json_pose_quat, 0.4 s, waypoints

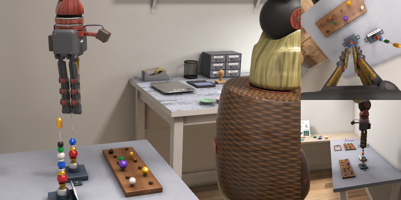R 570 224 185, -1 -1 -100, 13 99 -1, 12. Camera 358 1159 449, 3 -97 -26, -100 -3 1
{"arm": {"position": [0.570, 0.224, 0.185], "rotation": [0.003, -0.065, -0.998, 0.003], "gripper": 0.012}}

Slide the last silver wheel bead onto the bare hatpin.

{"arm": {"position": [0.571, 0.225, 0.131], "rotation": [0.002, -0.065, -0.998, 0.003], "gripper": 0.008}}
